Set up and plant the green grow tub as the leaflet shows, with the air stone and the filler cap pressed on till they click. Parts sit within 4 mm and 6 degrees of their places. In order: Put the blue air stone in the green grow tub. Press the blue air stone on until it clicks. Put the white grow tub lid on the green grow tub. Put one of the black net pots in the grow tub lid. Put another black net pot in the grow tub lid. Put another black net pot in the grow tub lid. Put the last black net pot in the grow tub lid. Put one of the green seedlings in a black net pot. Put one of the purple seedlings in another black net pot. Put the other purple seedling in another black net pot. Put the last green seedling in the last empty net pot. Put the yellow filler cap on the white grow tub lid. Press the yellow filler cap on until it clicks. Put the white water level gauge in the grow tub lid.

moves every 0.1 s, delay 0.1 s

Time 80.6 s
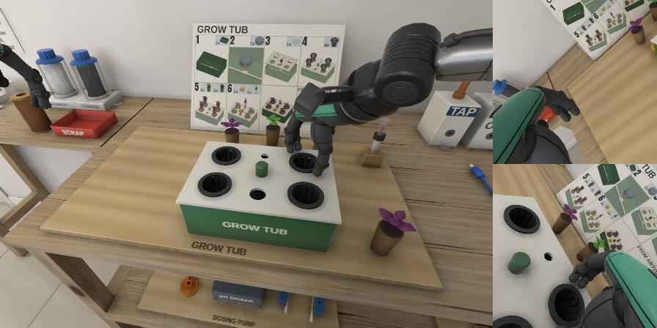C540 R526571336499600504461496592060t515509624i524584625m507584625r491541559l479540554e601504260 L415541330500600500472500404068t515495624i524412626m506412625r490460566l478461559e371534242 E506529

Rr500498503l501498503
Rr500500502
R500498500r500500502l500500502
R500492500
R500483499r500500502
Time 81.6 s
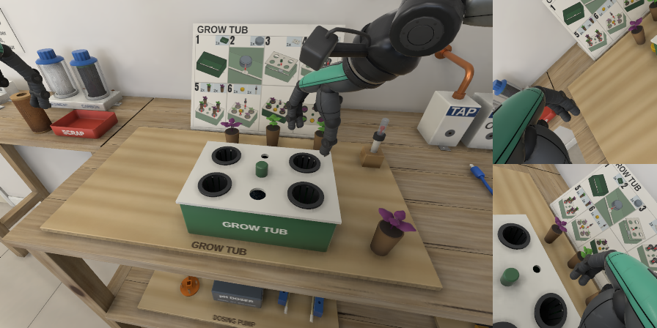C540 R526558336499600504461496592068t515505624i524588625m507588625r490540566l479539559e601500257 L415541330500600500472500404068t515495624i524412626m506412625r490460566l478461559e371534242 E506529

hold
R500500500
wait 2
B500505500
B501516500
B501528500
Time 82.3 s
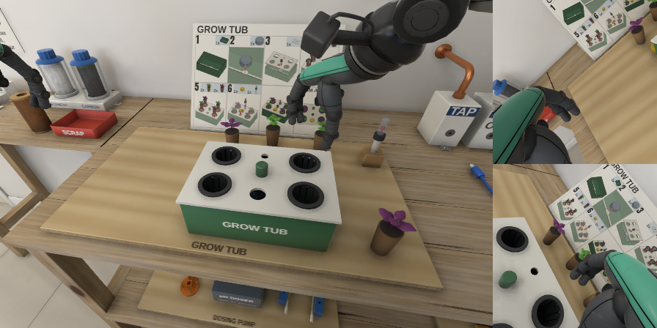C540 R526556336499600504461496592068t515505624i524588625m507588625r490540566l479539559e600500257 L415541330499600500472500404068t515495624i524412626m506412625r490460566l478461559e371534242 E506529

B502539500
B502547500
R497499500 B502552500
B502555500
B503556499
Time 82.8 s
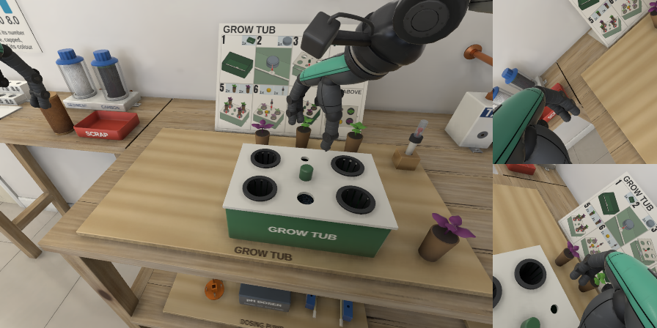C540 R526556336499600504461496592068t515505624i524588625m507588625r490540566l479539559e598500257 L415541330499600500473500404068t515495624i524412626m506412625r490460566l478461559e369534242 E506529

B503553499
B502548500
B501541501
B501531500
B501519500
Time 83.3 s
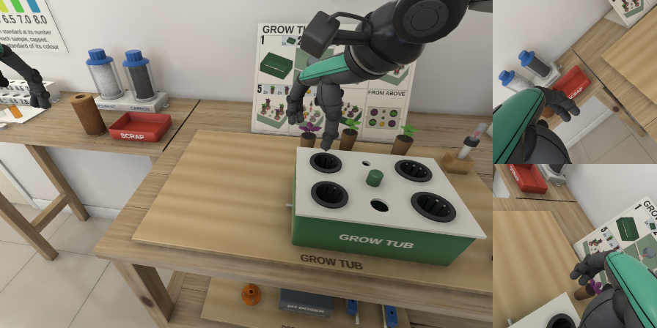C540 R526556336500600503461497592068t515505624i524588625m507588625r490540566l479539559e602500256 L415541329500600500473500404068t515495624i524412626m506412625r490460566l478461559e372534241 E506529

hold
hold
L504498499
hold
hold
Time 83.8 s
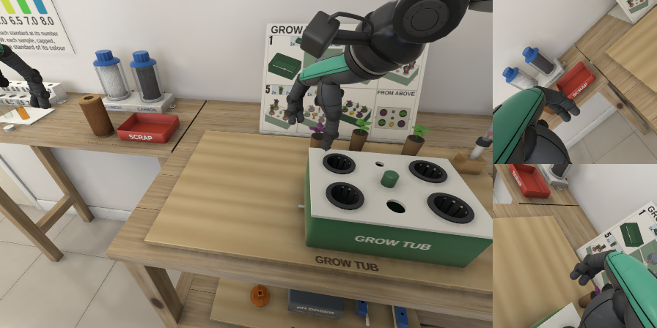C540 R526556336499600504461496592068t515505624i524588625m507588625r490540566l479539559e600500257 L415541329499600500472500404068t515495624i524412626m506412625r490460566l478461559e371534242 E506529

hold
hold
hold
E498500
E483500
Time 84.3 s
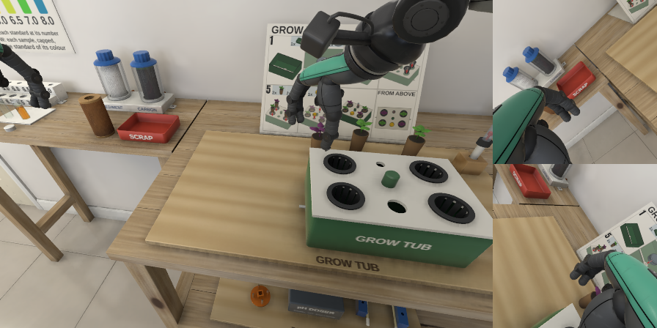C540 R526556336499600504461496592068t515505624i524588625m507588625r490540566l479539559e601500257 L415541329500600500472500404068t515495624i524412626m506412625r490460566l478461559e371534242 E506529

E463500
E451500
E460500
hold
hold
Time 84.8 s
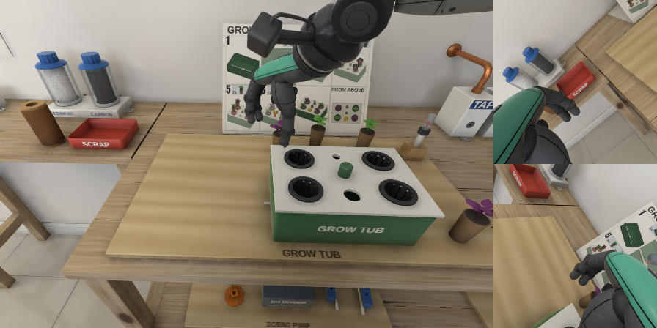C540 R510556339499600503449496586068t515505624i524588625m507588625r490540566l479539559e595500271 L401541317500600500486500401068t515495624i524412626m506412625r490460566l478461559e371534224 E497529

hold
hold
hold
hold
R509501506t500502500i500498500m500498500
R519502513500501500500t500506500i500494500m500495500
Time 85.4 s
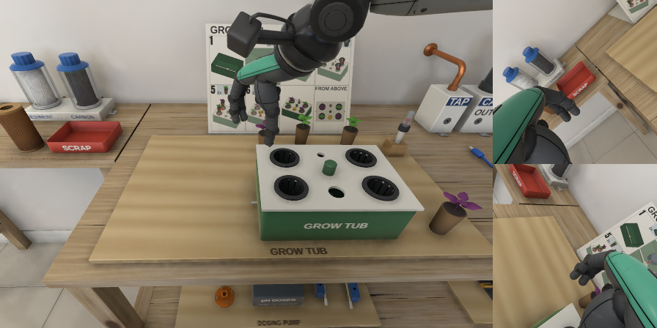C540 R504556339499600503444496583068t515505624i524588625m507588625r490540566l479539559e593500276 L396541311500600500491500400068t515495624i524412626m506412625r490460566l478461559e371534217 E494529

R530503521500502500500
R539504528499503500500t500505500i500495500m500495500
R544505531499504500500t500502500i500499500m500499500
R545506532499504500500t500506500i499497500m500497500r500500498l500500498
R545505532500504500500t500501500i500499500m500499500r499500500l500500501
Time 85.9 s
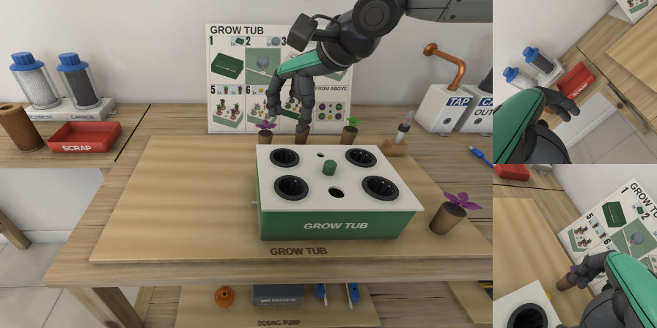C540 R524558352499600502448498586055t515512624i524582625m506582625r490540566l479539559e599505274 L396541311500600500491500400068t515495624i524412626m506412625r490460566l478461559e371534217 E494529

R545505532500504499500t500504500i500497500m500497500r500500499l500500499
R545505532500505499500t500499500i501500500m500499500r500500501l500500501
R545506532499505500500i500501500
R546506532499504500500i500501500
R545508531500504499500
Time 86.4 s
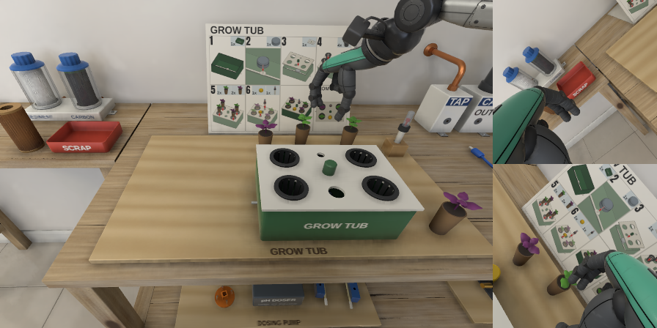C540 R548561369499600500455499589052t515514624i524580625m506580625r490540566l478539559e603511275 L396541311500600500491500400068t515495624i524412626m506412625r490460566l478461559e371534217 E494529

R543509530500504499500
R539511528500503500500
R529513521500502500500
R518514513
R508508506501501499500
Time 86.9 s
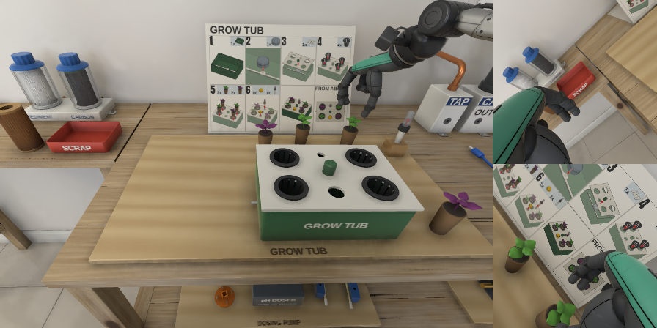C540 R568567383499600499460501591052t515513624i524580625m506580625r490540566l478539559e600517280 L396541311499600500491500400068t515495624i524412626m506412625r490460566l478461559e371534217 E494529

hold
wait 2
R500500500
R499500500
hold
R499500500
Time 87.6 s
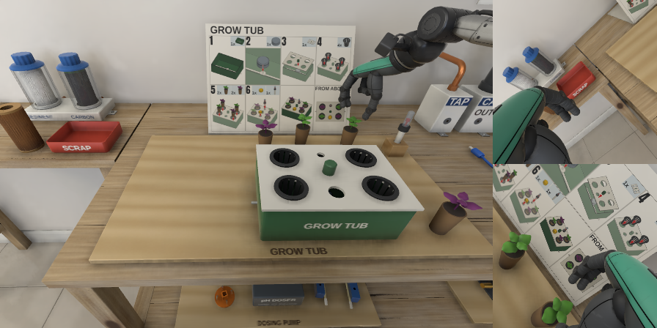C540 R569569384500600500460500592052t515513624i524580625m506580625r490540566l478539559e599518281 L396541311499600500491500400068t515495624i524412626m506412625r490460566l478461559e371534217 E494529

hold
hold
hold
R501508497
R503518494
R503525494
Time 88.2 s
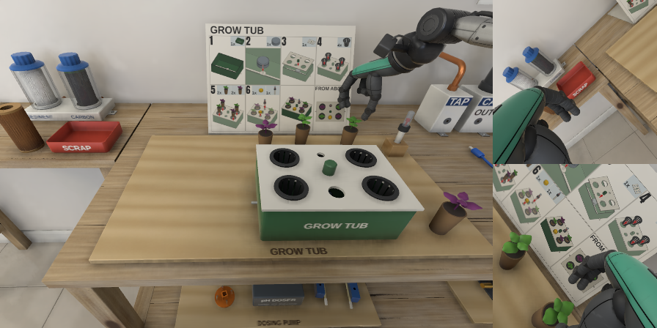C540 R569570384500600500460500592052t515513624i524580625m506580625r490540566l478539559e600519280 L396541311500600500491500400068t515495624i524412626m506412625r490460566l478461559e371534217 E494529

R503526497t500503500i500497500m500497500
R501522499t500505500i500495500m500495500
R500517500t500505500i500495500m500495500
R499509500500500501500t500504500i500495500m500495500
Rt500504500i500495500m500495500
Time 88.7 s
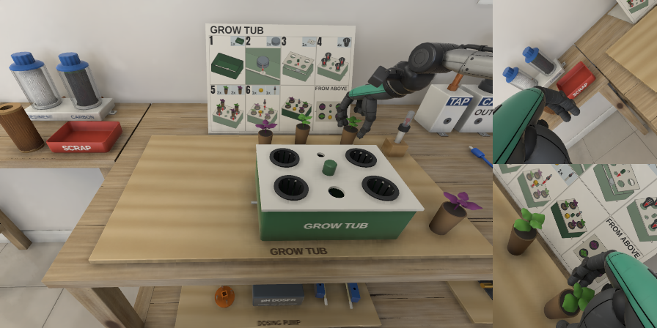C540 R570582382500600500460500592044t515517624i524576625m506576625r490540566l478539559e602522280 L396541311499600500491500400068t515495624i524412626m506412625r490460566l478461559e371534217 E494529

Rt500504500i500495500m500495500
Rt500504500i500495500m500495500
Rt500504500i500495500m500495500
Rt500504500i500495500m500495500
Rt500499500i500498500m500500499
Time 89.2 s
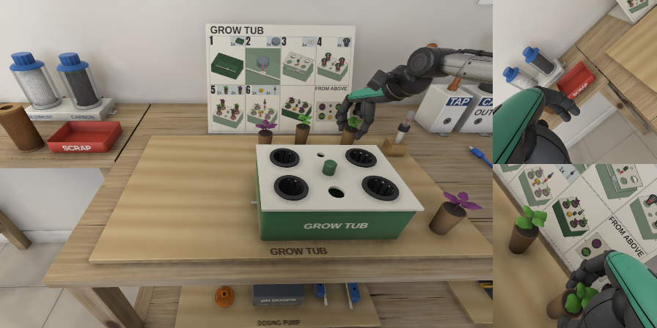C540 R570583382499600500460500592032t515522624i524569625m506569626r490540566l478539559e602523280 L396541311499600500491500400068t515495624i524412626m506412625r490460566l478461559e371534217 E494529

Rt500505499m500498499
Rt500509498i499498499m500497498r500500497l501500497
hold
R500498500t501508499i499496499m500495499r500500497
R500490499r500500497l500500498
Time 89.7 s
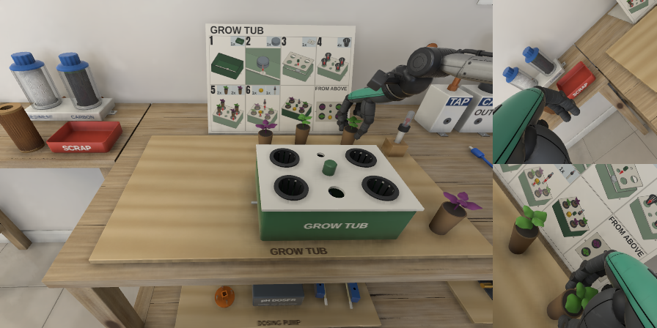C540 R570583382499600500460500592030t515523624i524568625m506568625r490540564l479539557e602523280 L396541311499600500491500400068t515495624i524412626m506412625r490460566l478461559e371534217 E494529

R500481498l500500498
R499471494r500500497l500500498
R497464489m500496499l500501498
R495463482
R493467475r500501498l500501498
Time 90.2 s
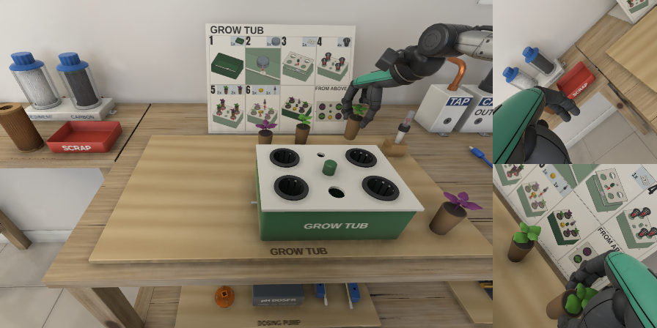C540 R569572380499600500460500592030t515523624i524567625m507568625r490540560l479540554e603519277 L396541311500600500491500400068t515495624i524412626m506412625r490460566l478461559e371534217 E494529

R491472468
R489476462
R488481457r499502499l500501500
R487485453
R486490452
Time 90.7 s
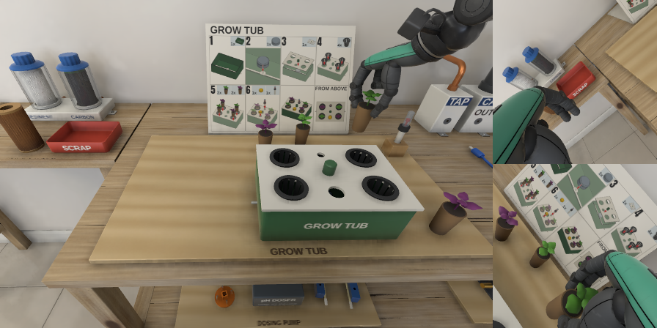C540 R564557362499600501460499592030t515523625i524567625m507568625r490541558l478541552e612514265 L396541311500600500491500400068t515495624i524412626m506412625r490460566l478461559e371534217 E494529

R487494455
R491501467
R494507480
R497507491
R499503497
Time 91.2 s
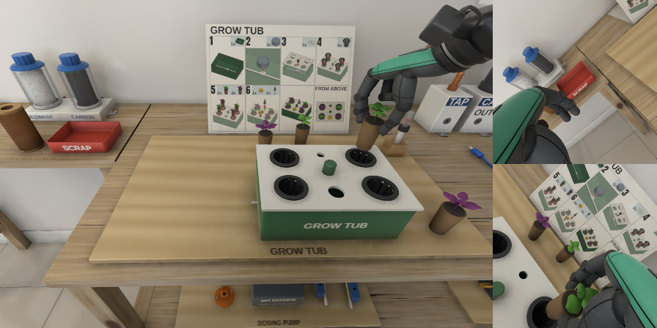C540 R558556343499600501460499592030t515523625i524567625m507568625r490542557l478542552e619517254 L396541311500600500491500400068t515495624i524412626m506412625r490460566l478461559e371534217 E494529

hold
hold
R500504499499500499500
R500510498
R500515499499500499500
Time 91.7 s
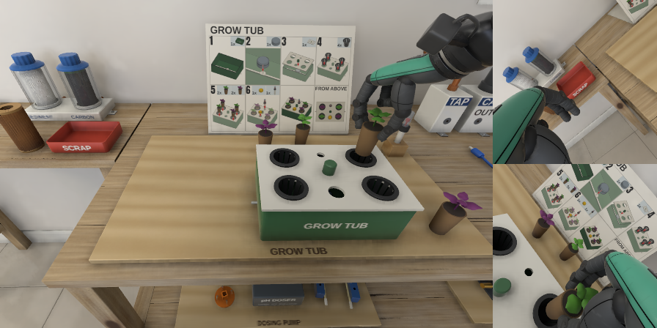C540 R557557342500600500460500592030t515523625i524567625m507568625r490542557l478542552e619518253 L396541311499600500491500400068t515495624i524412626m506412625r490460566l478461559e371534217 E494529

R500517500
R500518500
R500518499
R500515499
R500512500t500506499i500498500m500497499
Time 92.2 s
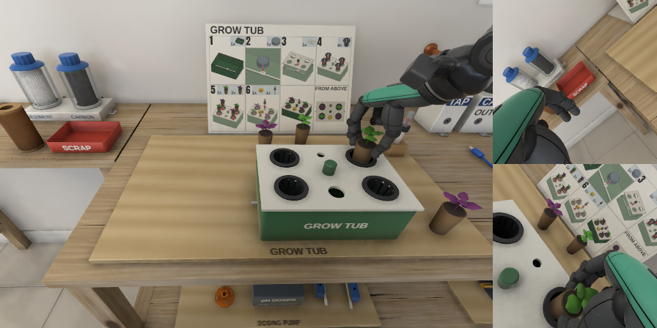C540 R557567341500600498460502592030t515523625i524567625m507568625r490542557l478542552e620520254 L396541311499600500491500400068t515495624i524412626m506412625r490460566l478461559e371534217 E494529

R500508500t500502500i500499500m500499500
R500504500t500499500i500501500m500501500
Rt500499500i500501500m500501500
Rt500498500i500502500m500502500
Rt500498500i500503500m500503500
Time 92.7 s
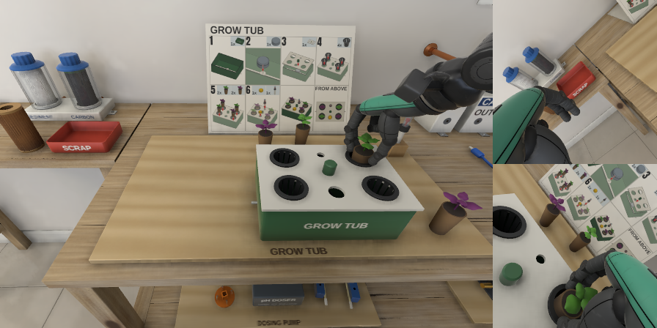C540 R557570342500600499460501592033t515521625i524569626m507569626r490542557l478542552e620521254 L396541311499600500491500400068t515495624i524412626m506412625r490460566l478461559e371534217 E494529

Rt500495500i500507500m500508500r500499501l500499501
Rt500493500i500509500m500512500r500500503l501498503
Rt500495500m500512500r500500504l500499502
Rr500499503l500500502
R500498500m500501500r500500502l500500502
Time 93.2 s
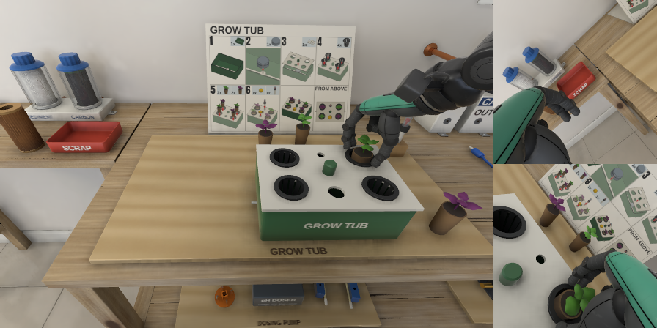C540 R557570342500600499460501592051t515514625i524578626m507582625r490542561l478540555e620521254 L396541311500600500491500400068t515495624i524412626m506412625r490460566l478461559e371534217 E494529

R500489500m500497500r500500502
R501478499t500499500i500501500r500500502l500500502
R502467498r500500502
R504462496500499500500i500501500r500500502l501500502
R513469490500498500500
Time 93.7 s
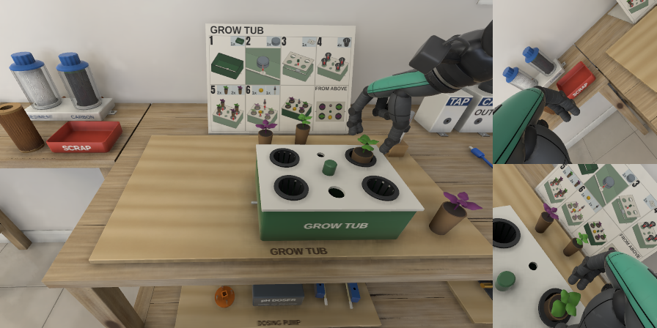C540 R558560341500600499460501592052t515513625i524580626m507580625r490541564l478540558e620519253 L396541311500600500491500400068t515495624i524412626m506412625r490460566l478461559e371534217 E494529

R524483484500497500500r500499501
R534500477500495500500r500499501l500499501
R541511472500494500500
R544517470500493500500
R543518470500493499500
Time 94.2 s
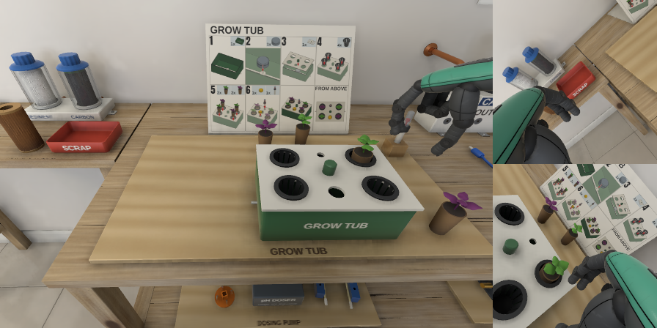C540 R573556330500600500453500588052t515513625i524580626m507580625r490540566l478539559e625531242 L396541311500600500491500400068t515495624i524412626m506412625r490460566l478461559e371534217 E494529

R541520472500494499500e500548471
R537521474500495499500e497539471
R527522482e495529480
R515520490499498500500e496518487
R505512496e498507494
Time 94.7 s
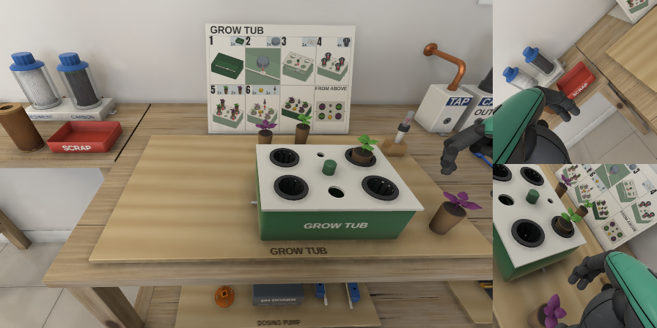C540 R591567318500600501446499584052t515513625i524580626m507580625r490540566l478539559e625555227 L396541311500600500491500400068t515495624i524412626m506412625r490460566l478461559e371534217 E494529

hold
R500500500500500499500
hold
R500501500
R499509498
